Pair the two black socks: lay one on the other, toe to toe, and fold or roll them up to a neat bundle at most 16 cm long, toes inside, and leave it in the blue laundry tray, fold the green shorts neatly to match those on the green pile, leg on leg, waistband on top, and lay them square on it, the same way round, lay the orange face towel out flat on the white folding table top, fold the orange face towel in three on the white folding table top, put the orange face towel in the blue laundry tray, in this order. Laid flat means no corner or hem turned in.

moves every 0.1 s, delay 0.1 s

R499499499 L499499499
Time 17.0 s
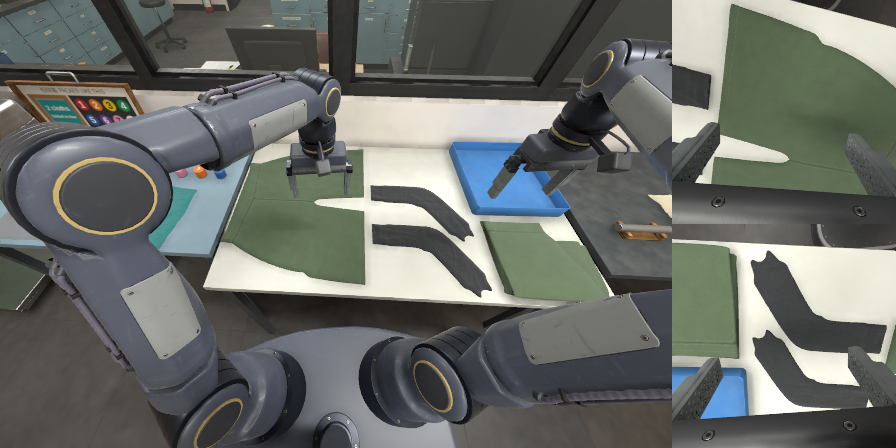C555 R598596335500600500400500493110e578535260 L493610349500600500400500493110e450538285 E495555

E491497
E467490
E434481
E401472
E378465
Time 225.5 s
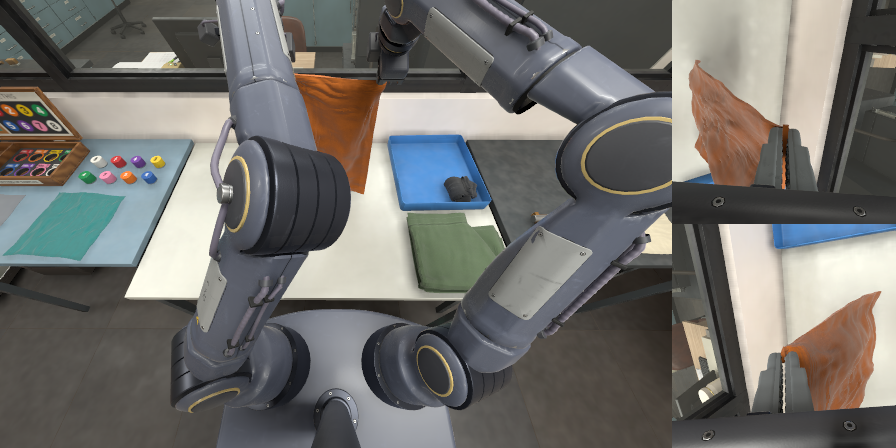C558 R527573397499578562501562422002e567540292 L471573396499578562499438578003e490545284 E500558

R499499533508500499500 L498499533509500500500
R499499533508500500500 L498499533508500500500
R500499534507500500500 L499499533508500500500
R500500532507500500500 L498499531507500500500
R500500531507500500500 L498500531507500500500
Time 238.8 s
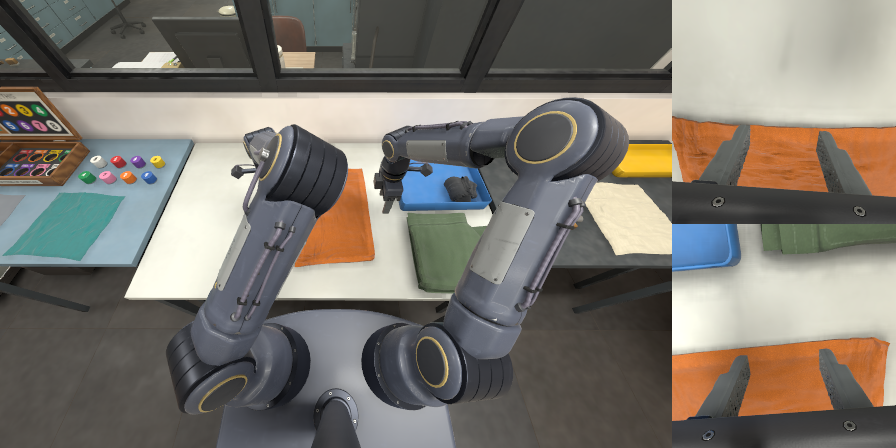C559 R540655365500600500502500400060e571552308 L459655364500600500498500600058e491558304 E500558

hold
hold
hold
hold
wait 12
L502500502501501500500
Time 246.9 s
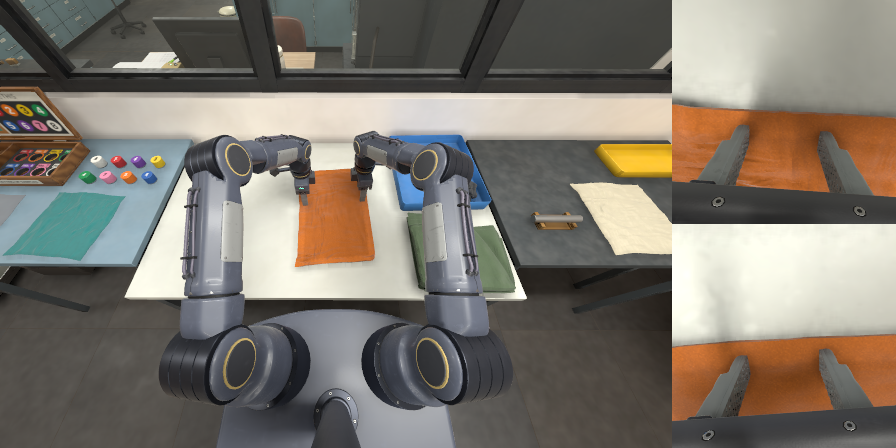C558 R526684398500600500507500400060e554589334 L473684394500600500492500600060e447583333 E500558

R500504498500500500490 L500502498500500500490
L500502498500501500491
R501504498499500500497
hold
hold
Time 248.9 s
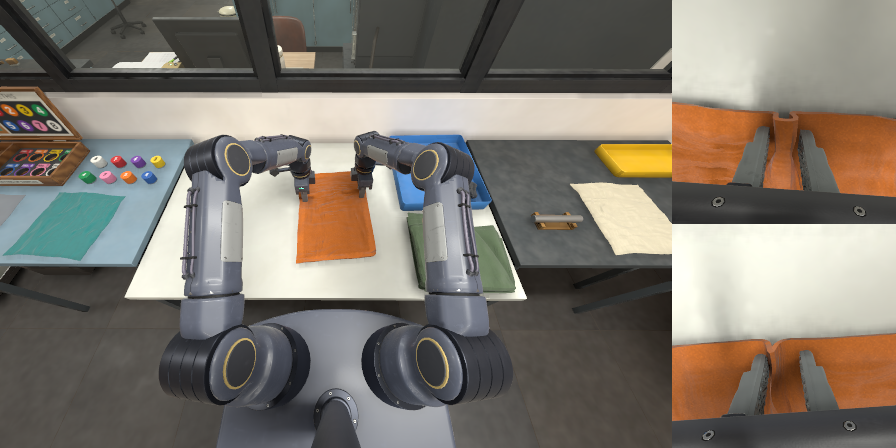C558 R526684399500600501507501400025e554589334 L473684394500600500492500600022e447583333 E500558

hold
hold
R501504498499500500490 L500502499500500500490
R500504498499500500490
R500504498499500500495
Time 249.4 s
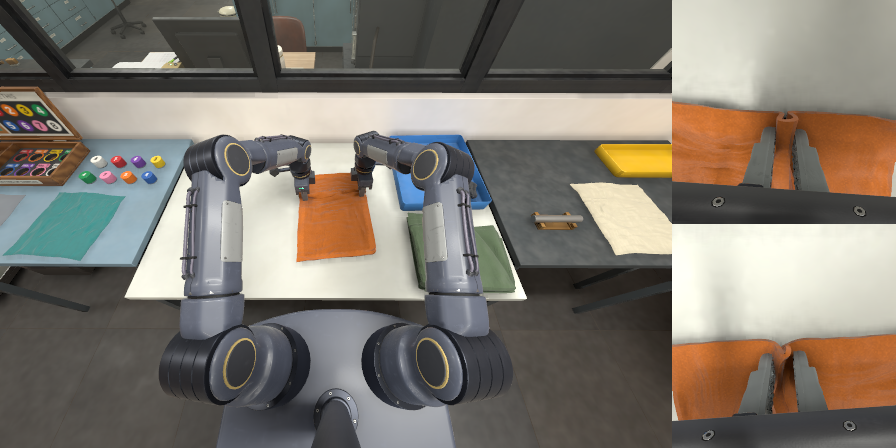C558 R526684399500600500507500400012e554589334 L473684394500600501492499600014e447583333 E500558

hold
R500504498500500500494 L500502498499500500493
R500504498500500500494 L500502498499500500493
L500502498500500500494
L500502498500500500494
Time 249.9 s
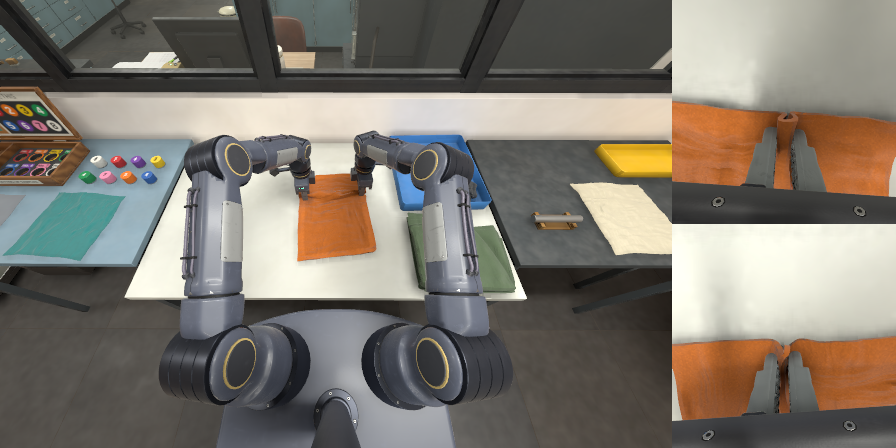C558 R526684398500600500507500400007e554589334 L473684394500600500492500600012e447583333 E500558

L500502498500500500494
L500502499500500500495
L500502499500500500495
L500502498500501500495
hold
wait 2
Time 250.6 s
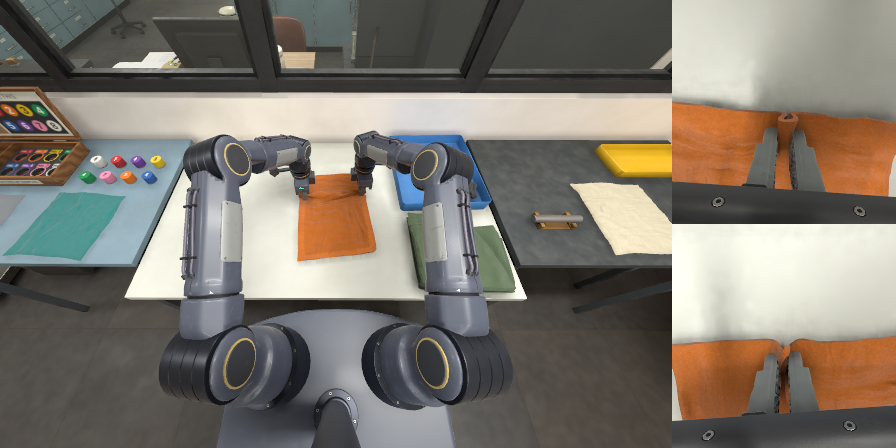C558 R526684398500600500507500400007e554589334 L473684394500600501493499600011e447583333 E500558

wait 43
R501496498 L500494499
R501487498501499500500 L500485499500500500500
R500479498 L500478498501499500500
R499474498502500500500 L500474498
R500474498 L500473499501500500500
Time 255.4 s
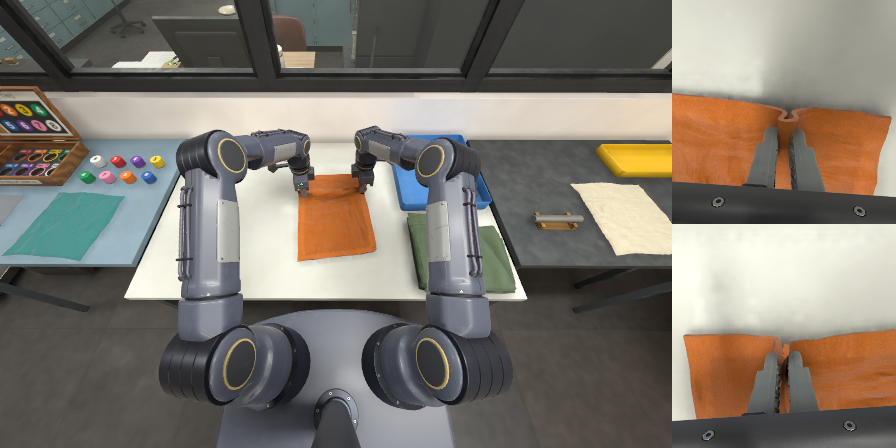C559 R526677398500600502508502400007e555583332 L473676393500600501492499600010e446577330 E500558

R500472500501500500500 L500472500502500500500
R500471500502499500500 L500472499502500501500
R500469500503500500500 L500469500503500501500
R500468500505500500500 L500468501504501500500
R500467500506501501500 L500468501506501500500
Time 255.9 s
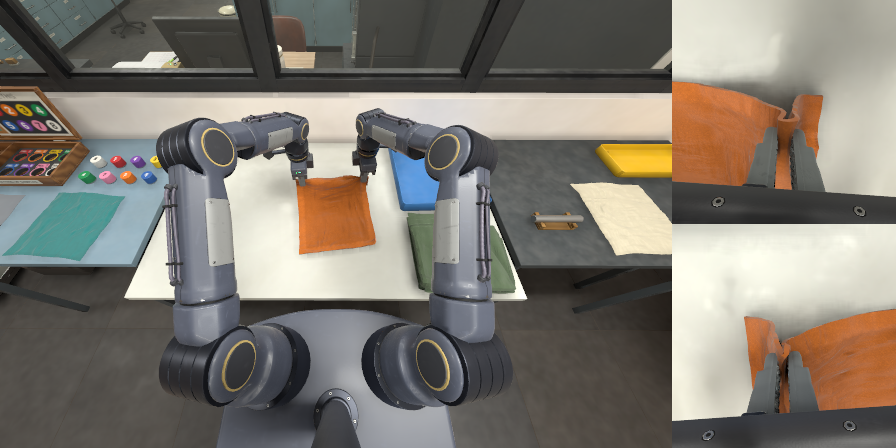C559 R526659398500600508508508401007e556573327 L473659394500600507493493599010e445568324 E500558

R500466501506501501500 L500467502507501501500
R501466501507501500500 L500465503507501501500
R500466502507501500500 L500465504506501500500
R500467501507501501500 L500467504506501500500
R500467502507501501500 L500467505507501501500
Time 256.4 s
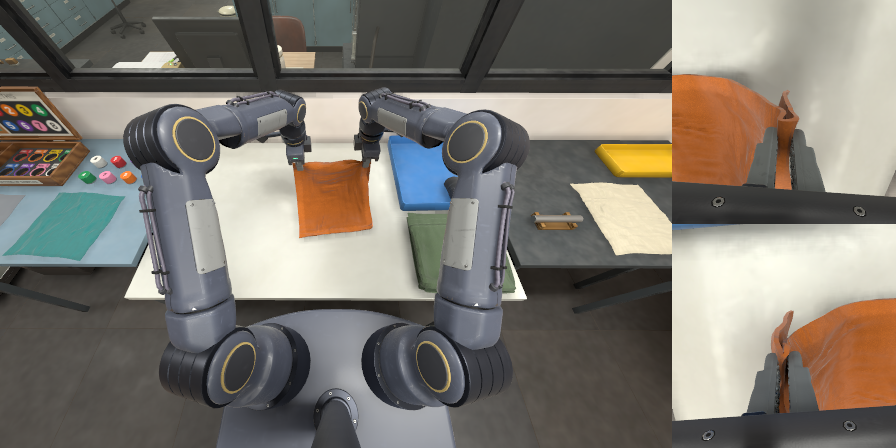C559 R526643399499598519506519402007e559562320 L473642396499598518494482598010e444558317 E500558

R500468502507501500500 L500468505507501501500
R500470504507501500500 L500471507507501500500
R500471507508501500500 L500472510508502500500
R500474510508502500500 L500473513508502500500
R500476513508502501500 L499475515508501500500
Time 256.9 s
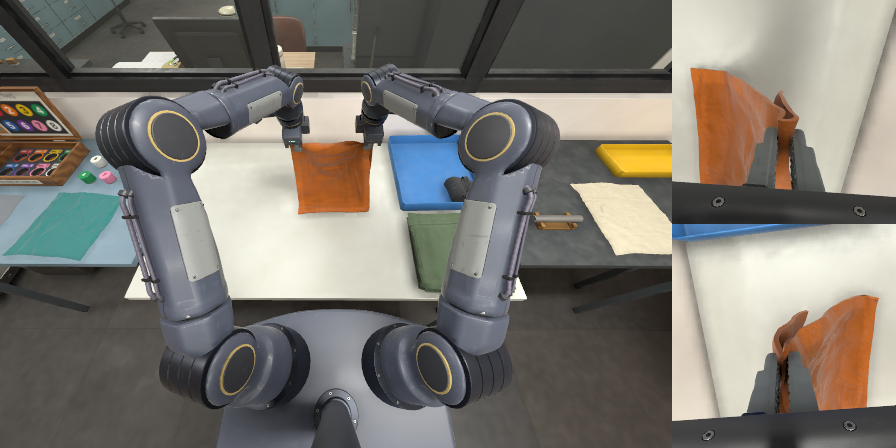C558 R526626404499594533503533406007e559555314 L473625402499594533497467594010e443553312 E500558

R499477515507501501500 L499477516507501501500
R500478515507501500500 L499479516507501501500
R500481514507501500500 L500481515506501500500
R500483512506501500500 L500483514506501500500
R500490507 L500490508
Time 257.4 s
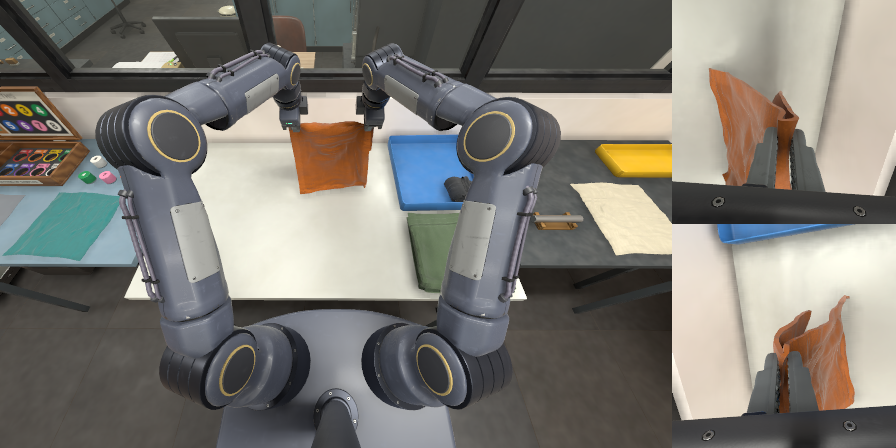C559 R526616411500590543501543410007e558555313 L472616410499590543499457590010e444553312 E500558

L500496502
R500499499
hold
hold
hold
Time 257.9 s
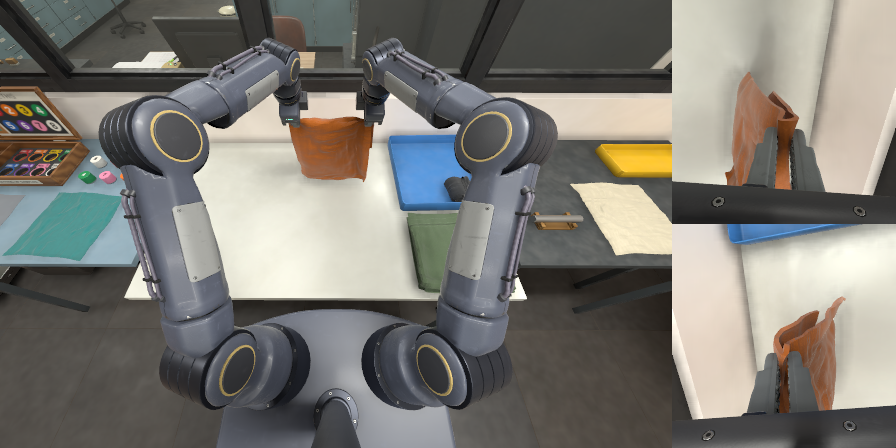C559 R526616412500590544501544410007e557555314 L472615411499590544499456590010e444553312 E500558

hold
hold
hold
hold
hold
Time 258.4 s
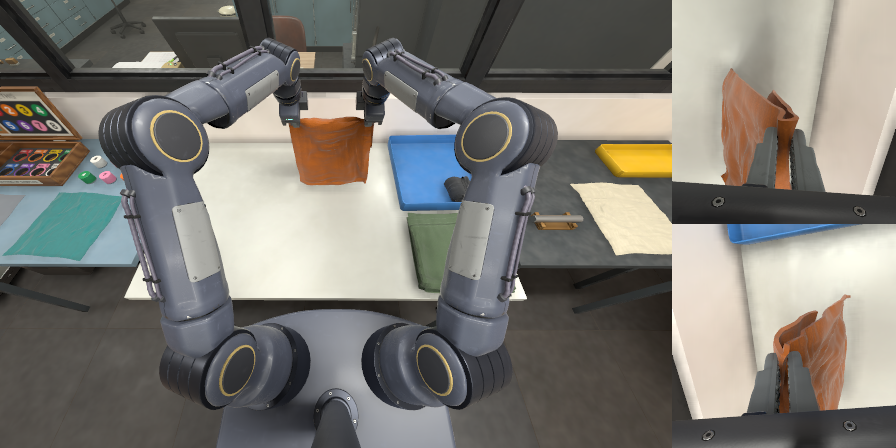C559 R526616412500590544501544410007e557555314 L472615411499590544499456590010e444553312 E500558

hold
hold
hold
hold
hold
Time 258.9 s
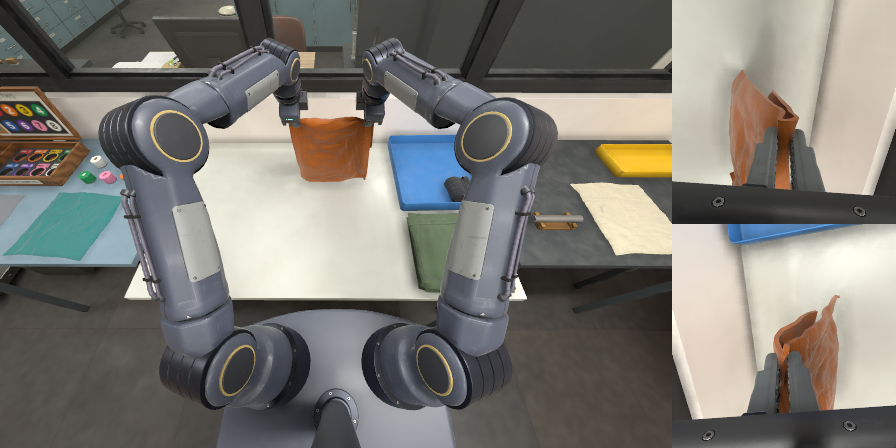C559 R526616412500590544501544410007e557555314 L472615411499590544499456590010e444553312 E500558

hold
hold
hold
hold
hold
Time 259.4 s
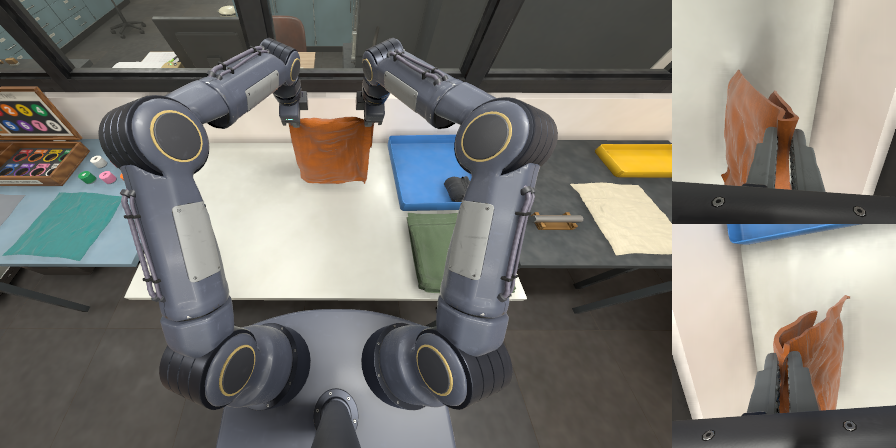C559 R526616412500590544501544410007e557555314 L472615411499590544499456590010e444553312 E500558

hold
hold
hold
hold
hold
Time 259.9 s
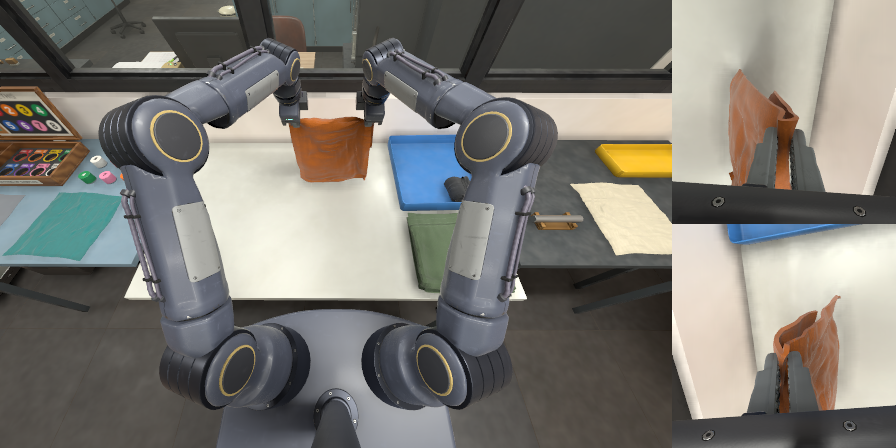C559 R526616412500590544501544410007e557555314 L472615411499590544499456590010e444553312 E500558

hold
hold
hold
hold
hold
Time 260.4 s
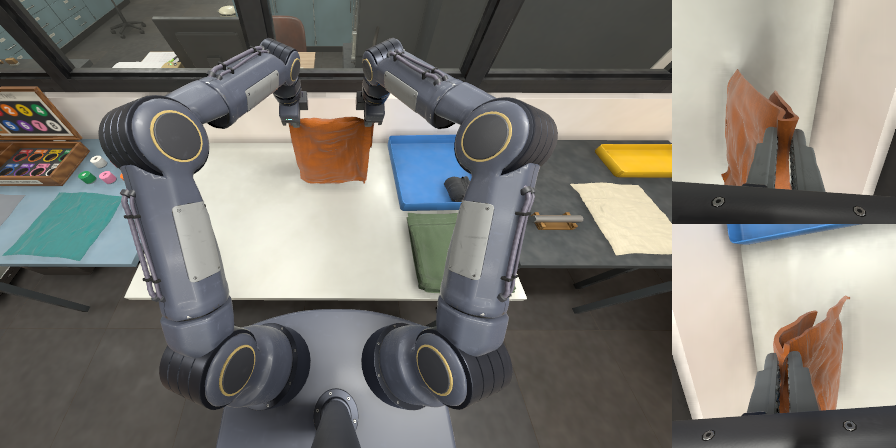C559 R526616412500590544501544410007e557555314 L472615411499590544499456590010e444553312 E500558

hold
hold
hold
hold
hold
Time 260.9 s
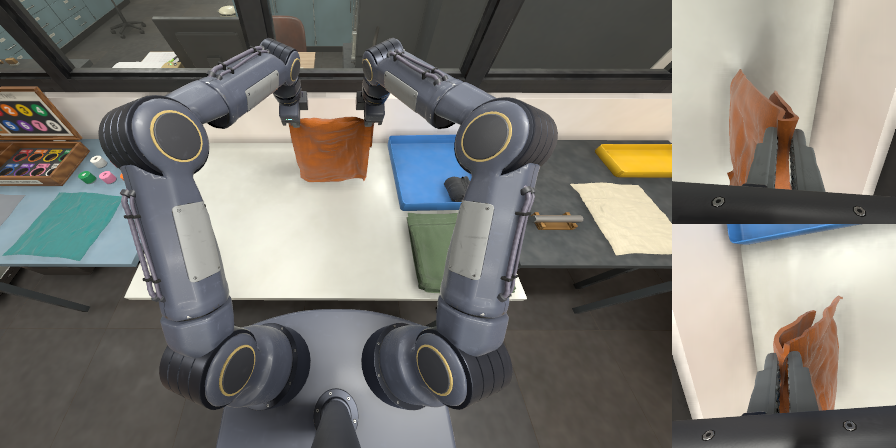C559 R526616412500590544501544410007e557555314 L472615411499590544499456590010e444553312 E500558

hold
hold
hold
hold
hold
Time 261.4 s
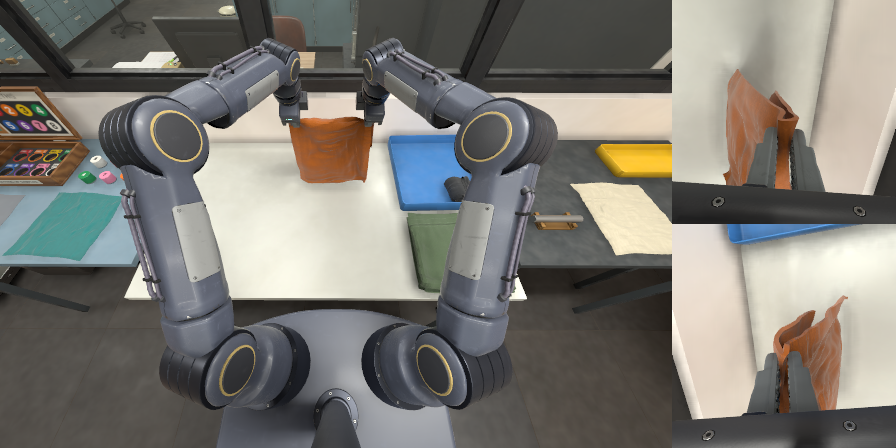C559 R526616412500590544501544410007e557555314 L472615411499590544499456590010e444553312 E500558

hold
hold
hold
hold
hold
hold
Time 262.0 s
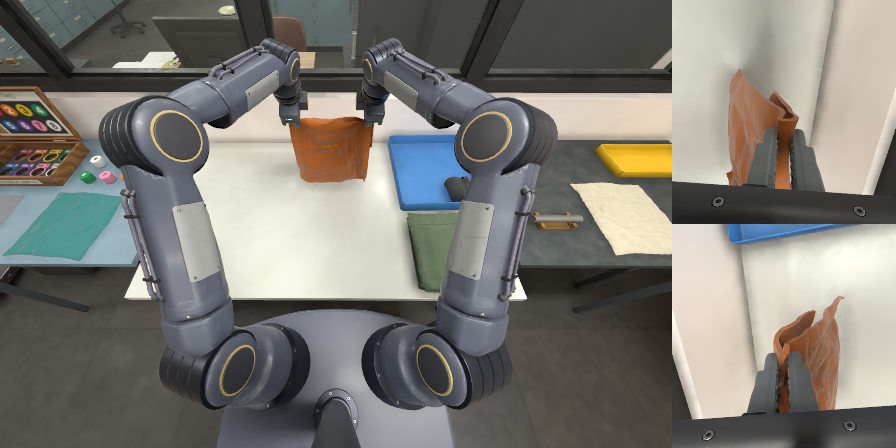C559 R526616412500590544501544410007e557555314 L472615411499590544499456590010e444553312 E500558

hold
R500506495 L500506495
R500513491 L500512492
R500514489 L500514489
R501512487 L500513486
R501511483500500500500 L500511483499500500500
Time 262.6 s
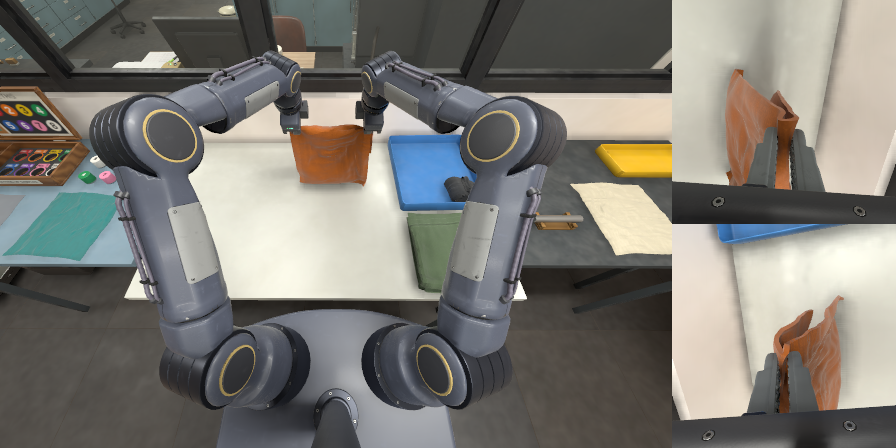C559 R526622407500590544501544410007e559553311 L472621406499590544499456590010e443551310 E500558

R501510480499500500500 L500509481498500500500
R500509478498500500500 L501510478498500500500
R500509477498500500500 L501510476498500500500
R500511476498500500500 L501511476498500500500
R500513476498500500500 L500512477497500500500
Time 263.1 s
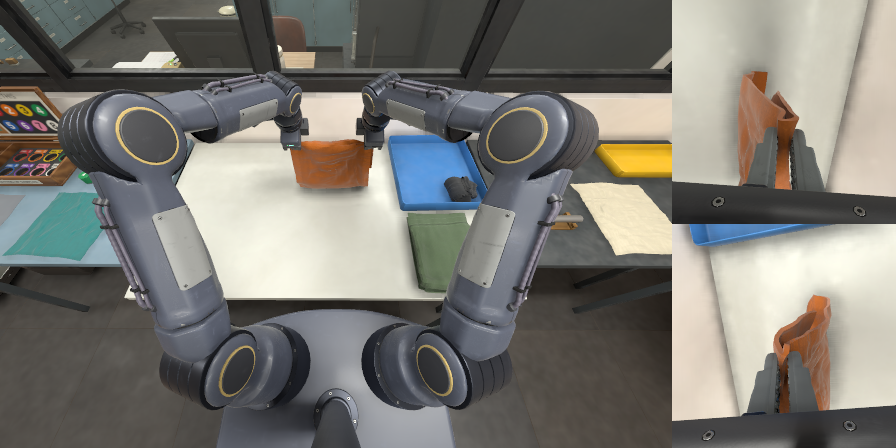C558 R527628396500591541501541409007e561548306 L473627395499591541499459591010e441547305 E500558

R501515477497500500500 L500515477497500500500
R501516477497500500500 L500516477497500500500
R501517477497500500500 L501517477497500500500
R500518476497500500500 L501518476497500500500
R500517477497500500500 L500518477497500500500
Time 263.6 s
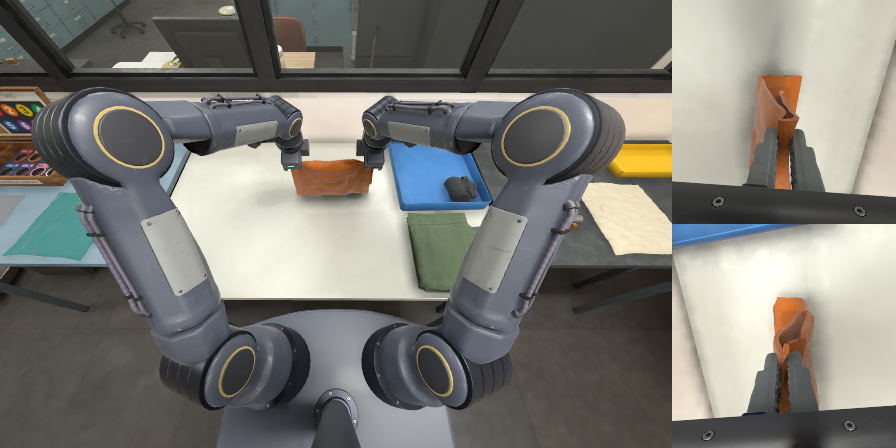C558 R527637384500593536501536407007e562546303 L473637383499593536499464593010e440544302 E500558

R500518477497500500500 L500518477497500500500
R501520477497500500500 L501519476497500500500
R501520476497500500500 L501519477
R501519476 L500520477498500500500
R500519477498500500500 L500520477497500500500
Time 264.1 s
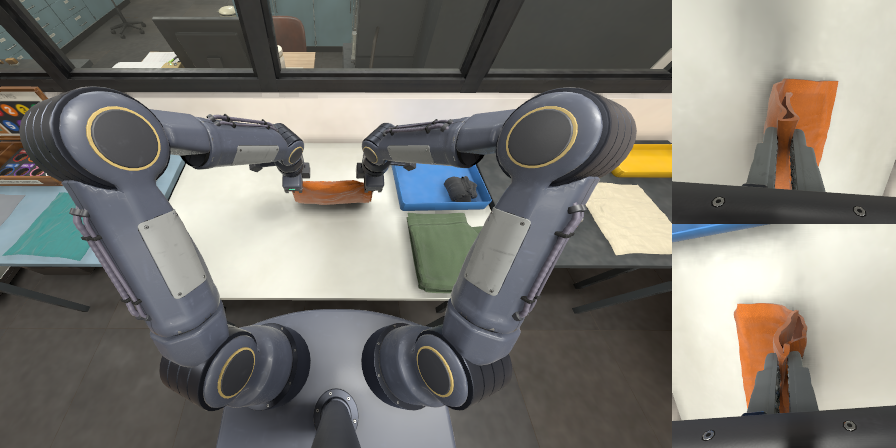C558 R527649371500595532501532405007e562545301 L473648370499595531499469595010e441543300 E500558

R500519478497500500500 L500520477497500500500
R501521477497500500500 L501520477497500500500
R501520477497500500500 L501519478
R500519478497500500500 L500519478498500500500
R500519479497500500500 L500520479498501500500
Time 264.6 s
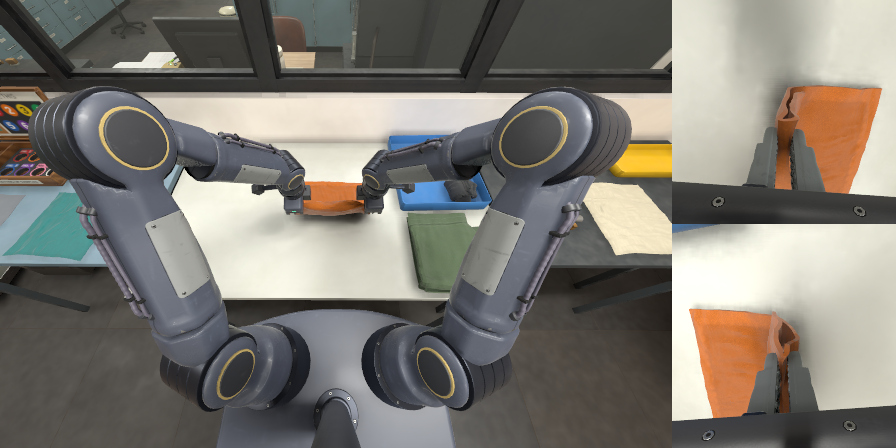C558 R527660360500596526501526404007e560545302 L473659359499596527499473596010e443544301 E500558

R500519480 L501519480498501500500
R501519481498500500500 L501518481498500500500
R500518481498500500500 L500518481498500500500
R500518482498500500500 L500518482498500500500
R500518482498500500500 L500518482498500500500
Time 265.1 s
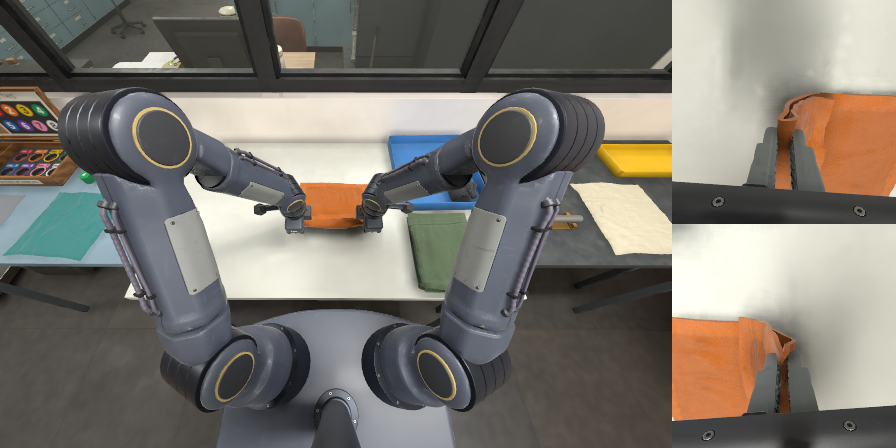C558 R527670350499597523501523403007e555546305 L473670349499597523499477597010e449545304 E500558

R500517483498500500500e491505507 L501516484498500500500
R501516484498500500500e490505506 L500516484498500500500
R501515485e487505505 L500515485
R500514486e483504504 L500515486
R500513487 L501513487
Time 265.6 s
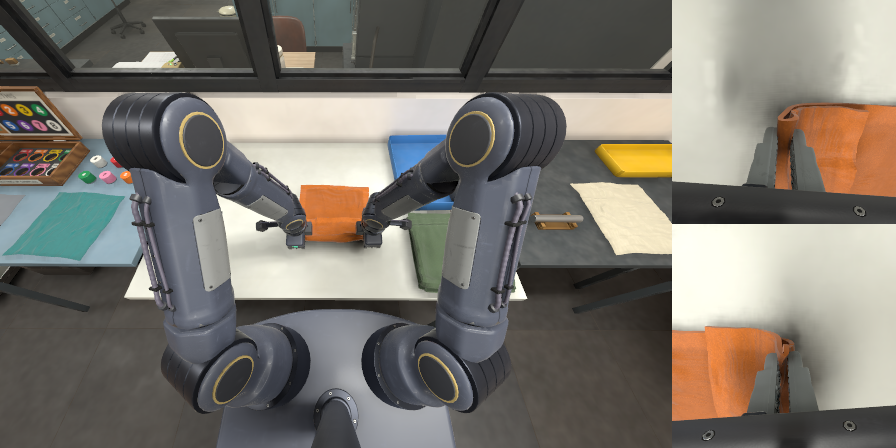C558 R527678343499598521501521402007e548548307 L473677342500598521499479598010e457547306 E500558

R500512488 L500512488
R501507492 L500507492
hold
hold
hold
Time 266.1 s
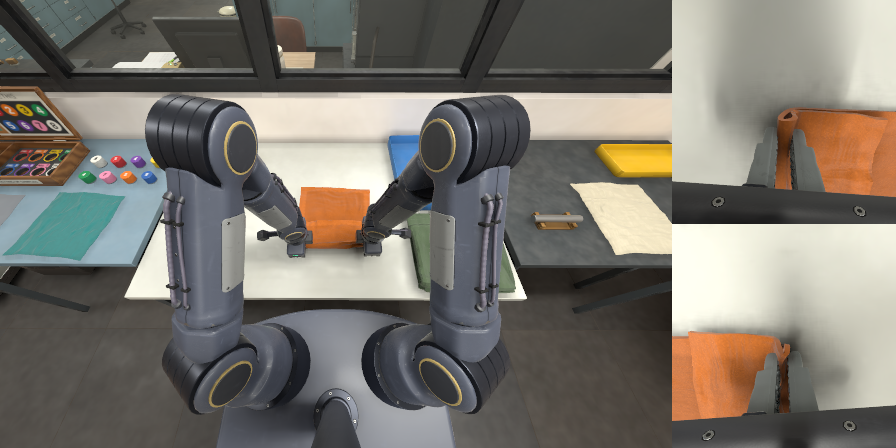C558 R527681340499598521501521402007e541549307 L473681339499598521499479598010e464549307 E500558

hold
R500500497500500500504 L500499497500500500510
R500500494500500500518 L500499495500500500514
R500499492 L500498493
R500498492500500500529 L500498492500500500525
R500498493 L500498492
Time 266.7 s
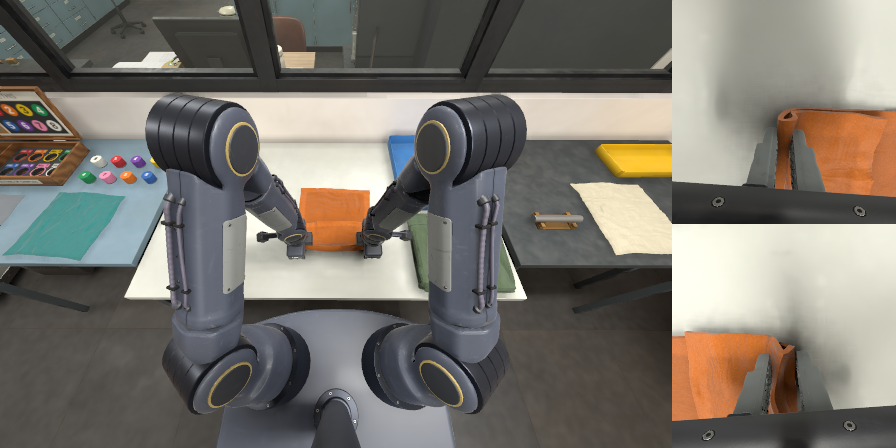C558 R527681338499598521501521402035e539548306 L473680337500598521499479598027e465548305 E500558

R500499493 L500498493
hold
R500499498 L500500498
hold
hold
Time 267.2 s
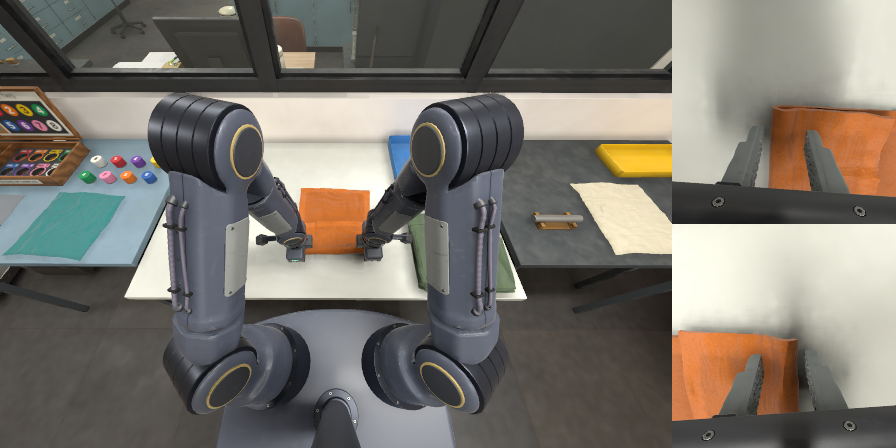C558 R527681336499598521501521402036e538548305 L473680335500598521499479598035e467547304 E500558

R512499499 L488499499
R523499499 L477498498
R525498500499500500500 L475497498499500500500
R518495501498500500503 L482496500498500500503
R512488505495500499500 L488488504495500500500e445498500
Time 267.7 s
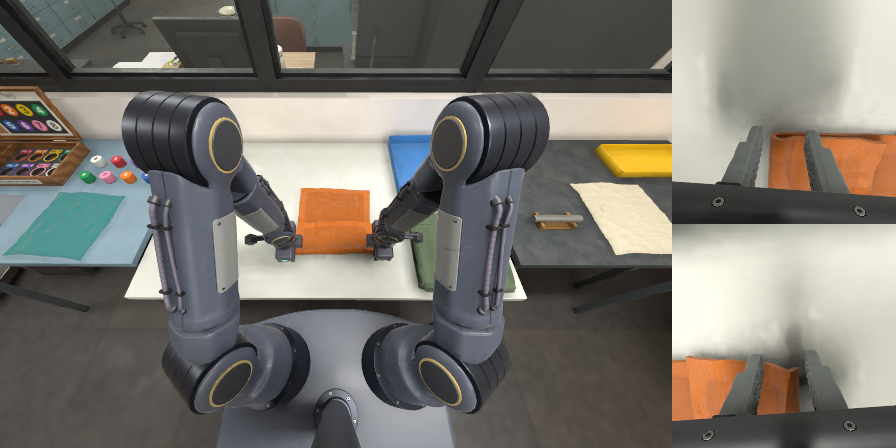C558 R537679337500598518501518402036e548547306 L464679335499598518499482598035e456546305 E500558

R506479508492500499504 L493479508492500500505e436499495
R503475513491500500500 L496475513491500500500
R502476518490500500500 L497476518490500499500
R500482523492500500500 L499482522492500499500
R499489525 L500489526
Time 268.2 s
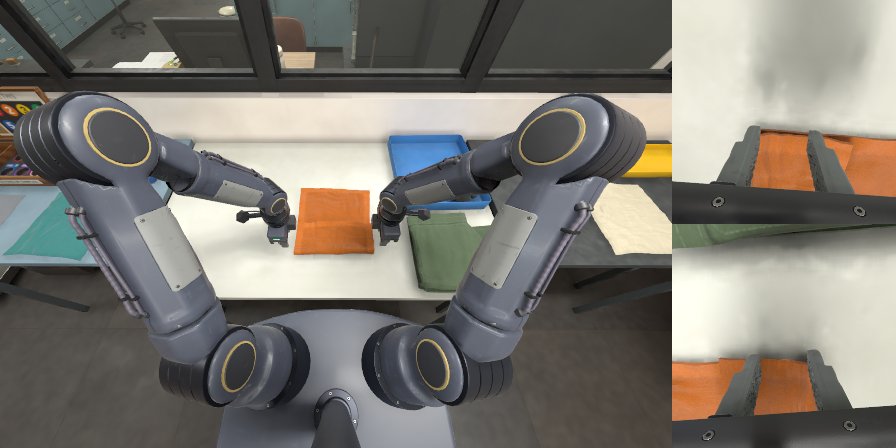C558 R538668346500600503501503400040e571549305 L462668345500600503499497600040e433547303 E500558

R499494527499500500500 L501494527499500500500
R499496529499500500503 L500496528499500500503
R497496531 L501496531
R497496532 L501496533
R496497533500500500500 L503497533500500500500
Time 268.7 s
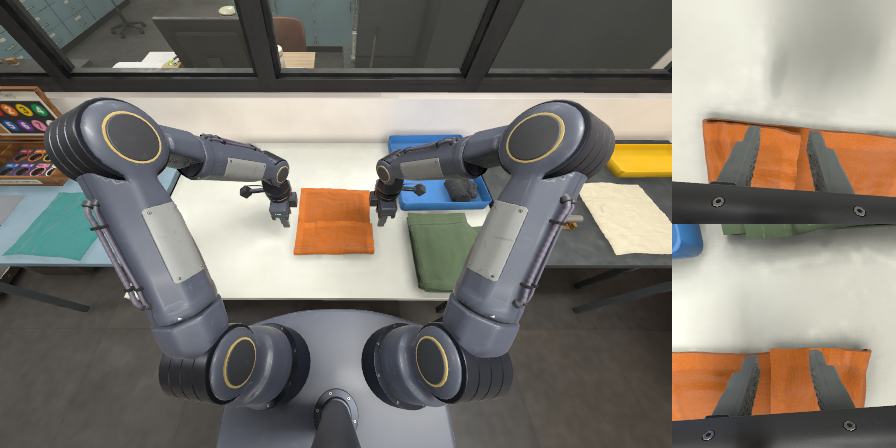C558 R537666363500600502501502400043e571555312 L463666362500600502499498600043e433553310 E500558

R496497534 L503497533
R495498535500500500500 L504498535
R494498534500500500500 L505498535499500500500
R493498533 L505498534
R493498533500500500500 L505498533
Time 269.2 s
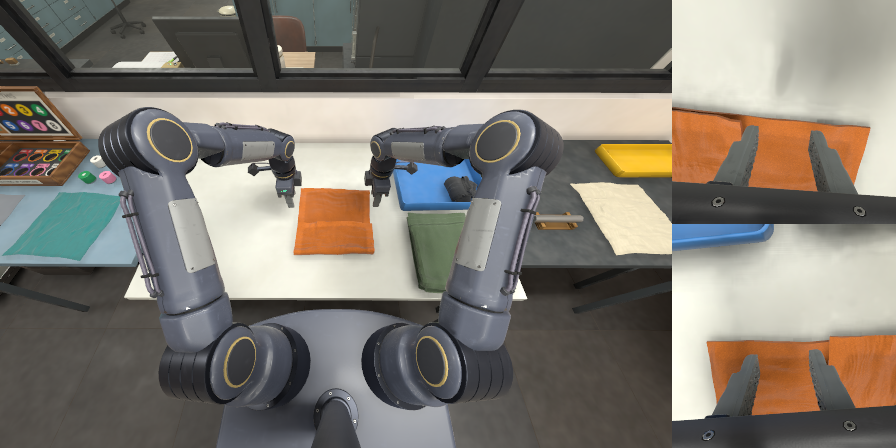C559 R535665380500600501501501400043e567565321 L465665379500600500499500600043e436563320 E500558

R493499532 L506499532
R493499529500500500500 L506499529
R495499520500500500500 L504499520
R497499509 L502499509500500500500
L501499501
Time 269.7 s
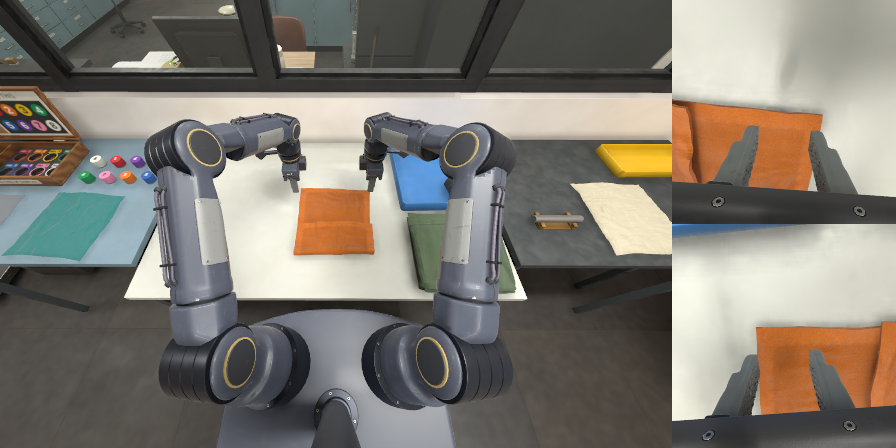C559 R532665393500600500501500400043e562574327 L467665392500600500499500600043e440571326 E500558

hold
hold
R500502501 L501501502
R498505503499501500500 L504505505
R497508504 L507508508499501500500
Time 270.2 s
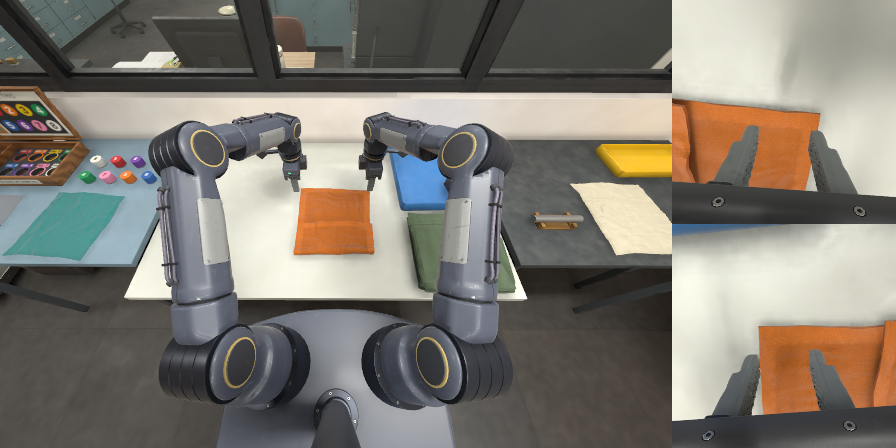C559 R531667394500600499500499400043e561575328 L469666393500600500499500600043e441573327 E500558

R496510504498501500500 L508510509498502500500
R496511504498502500500 L507511509498502500500
R496512505498502500497 L506513509498501500497
R497513504498502500500 L506513508498501500500
R498515502 L505514505498502500500
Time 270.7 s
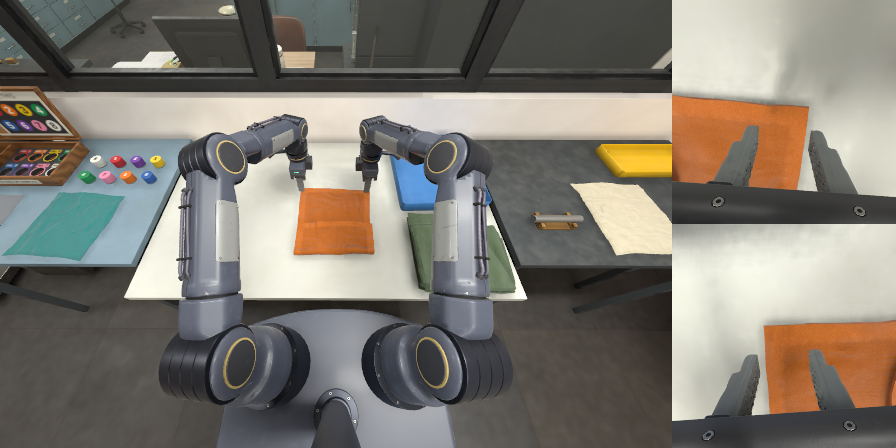C559 R529673396500600496498496400043e557583332 L472672398500600495502505600043e447584332 E500558

R499515501499501500500 L503515503499502500500
R499515500499501500500 L501515501
R500514500499501500500 L500515500
R500514499 L500515499500500500500
R500514499 L500514499
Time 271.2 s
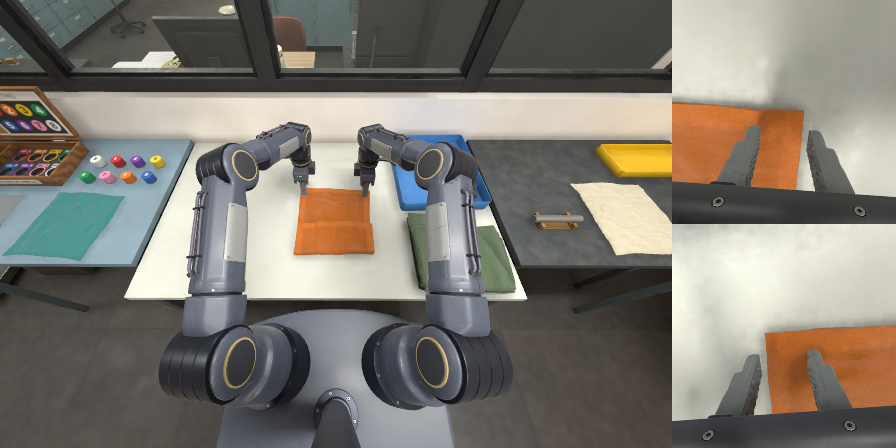C559 R529681397500600494496494400040e556590334 L473681399500600494504506600040e448590335 E500558

R500513499 L500512499
R500509498 L500508499
L500503499
L500502499500500500497
hold
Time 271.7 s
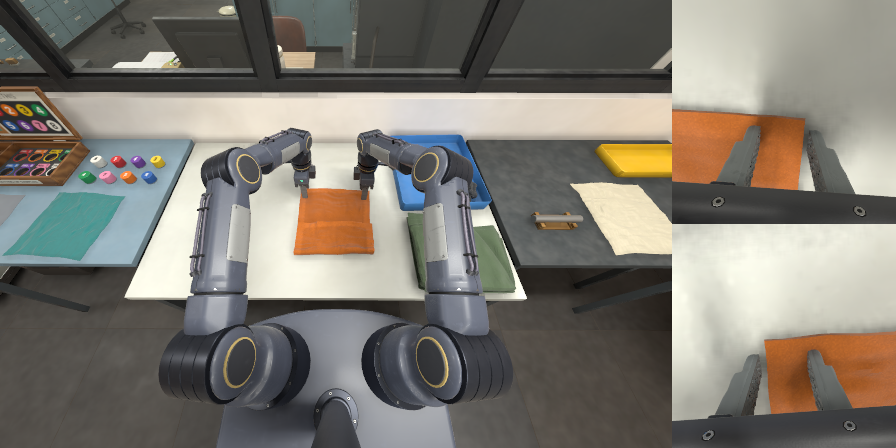C558 R529684397500600494496494400040e555592335 L473684400500600494504506600041e449593336 E500558

hold
hold
hold
R500503498500500500495 L500501498500501500496
R500503497499500500490 L500501498499501500490
L500502497
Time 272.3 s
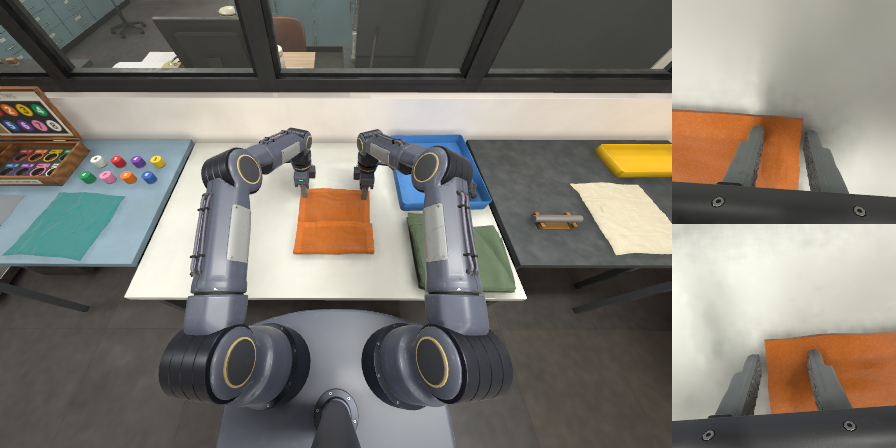C558 R529684397500600494496494400040e555592335 L473684399500600493504507600029e449593336 E500558

R500503496499500500488 L500502498500500500496
L500502497
R500503497499500500494 L500502497499500500494
R500503496
R500504497499500500495 L500502498499500501495
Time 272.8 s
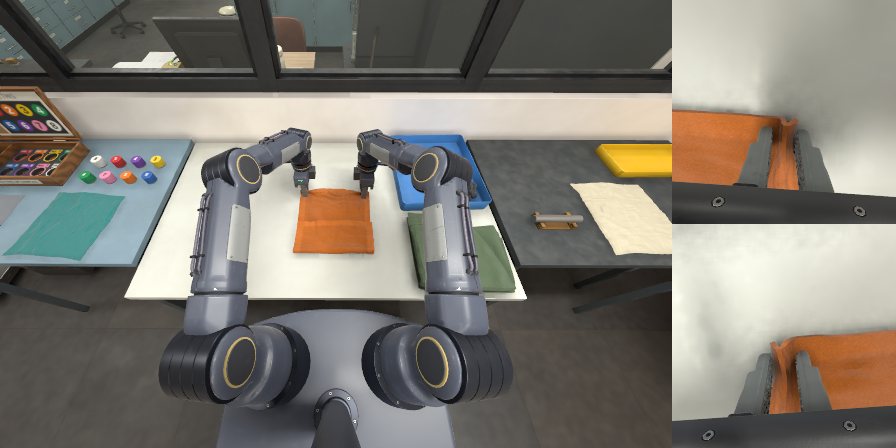C558 R529684396500600492496492400019e555592335 L473684399500600492504508600019e449594336 E500558

L500502497
R500504498500500500495 L500502497500500500496
R500503497500500500500 L500502497499500500500
R501504497499500500497 L500502497499500500496
R501504496 L500502496499500500500
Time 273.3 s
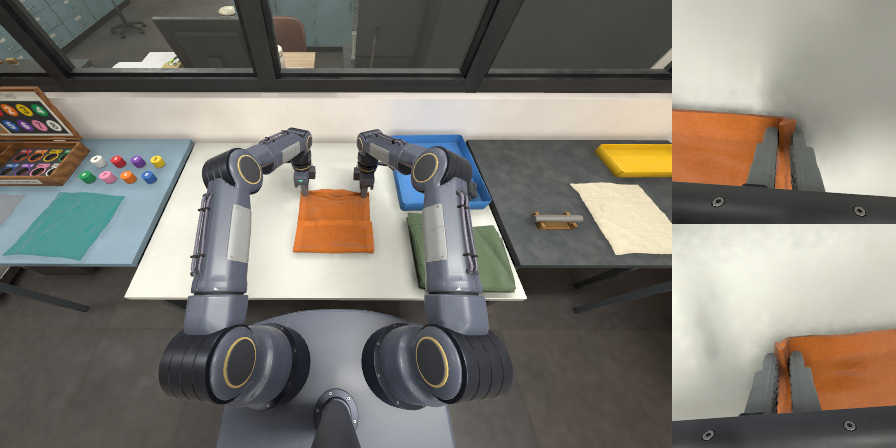C558 R529684396500600491496491401007e555592335 L473684398499600490504510599007e449594336 E500558

hold
R500504496499500500500 L500502496499500500500
hold
hold
hold
